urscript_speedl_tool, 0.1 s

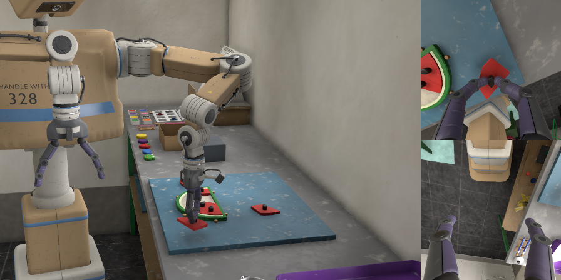R -327 444 1160, 0 100 0, 93 0 37, 126, tips 0 -74 146, 0 74 147. L -38 617 1319, 0 100 0, -24 0 -97, 9, tips 0 13 145, 0 -12 146. Base. Camera 693, 0 29 96, 100 -1 0

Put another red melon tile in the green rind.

speedl(in_tool([0.000, 0.000, 0.000, 0.00, 0.00, 0.00]), a=5) # right
rq_move(0) # right
set_thumb([0.000, 0.000, 0.000]) # right
set_index([0.000, 0.000, 0.000]) # right
speedl(in_tool([0.019, -0.165, -0.019, -0.01, 0.01, -1.82]), a=5) # left
rq_move(255) # left
set_thumb([0.000, 0.000, 0.000]) # left
set_index([0.000, 0.000, 0.000]) # left
set_base([0.000, 0.000, 0.00])
